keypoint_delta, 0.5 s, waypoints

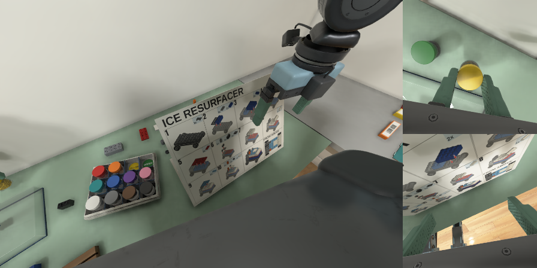R 189 233 236, 0 100 0, 95 0 33, 110. L -629 400 126, -10 99 8, 69 1 72, 37. Base. Camera 477, 0 80 60, 100 0 0

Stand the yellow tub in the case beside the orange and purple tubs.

R500500500 L593462518492500498504500501 B500500500
